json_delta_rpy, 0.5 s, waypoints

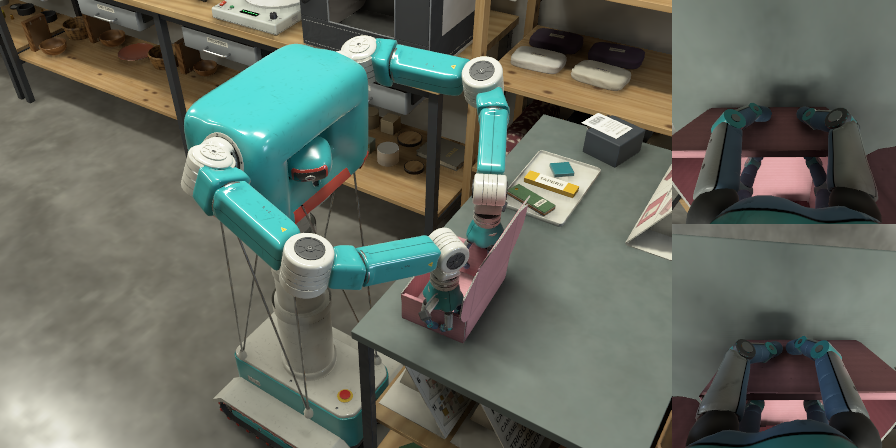R 514 -113 31, -1 -1 -100, -76 65 0, 10, tips 0 -12 121, 12 0 122, 0 12 122, -11 0 122. L 501 101 39, 0 2 -100, 67 74 1, 52, tips 0 28 123, 28 0 124, 0 -38 123, -36 0 124. Base. Camera 1001 -1045 1206, -48 59 -65, 80 59 -6

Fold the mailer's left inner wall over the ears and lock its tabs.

{"right": {"position": {"x": -0.2, "y": 0.0, "z": -1.5}, "rotation": {"roll": -0.3, "pitch": 0.0, "yaw": 0.0}, "grip": 0.00, "thumb": {"thumb_x": 0.0, "thumb_y": 28.0, "thumb_z": -22.9}, "index": {"index_x": -39.0, "index_y": 2.0, "index_z": -39.5}, "middle": {"middle_x": 1.0, "middle_y": -40.5, "middle_z": -43.0}, "ring": {"ring_x": 40.0, "ring_y": 2.0, "ring_z": -41.5}}, "left": {"position": {"x": -0.4, "y": 4.8, "z": -1.2}, "grip": 0.00, "thumb": {"thumb_x": 0.0, "thumb_y": -34.1, "thumb_z": -21.1}, "index": {"index_x": -45.3, "index_y": 0.0, "index_z": -35.3}, "middle": {"middle_x": 0.0, "middle_y": 48.7, "middle_z": -27.8}, "ring": {"ring_x": 48.0, "ring_y": 0.0, "ring_z": -28.9}}, "base": {"forward": 0.2, "left": 0.0, "turn_left": 0.0}}
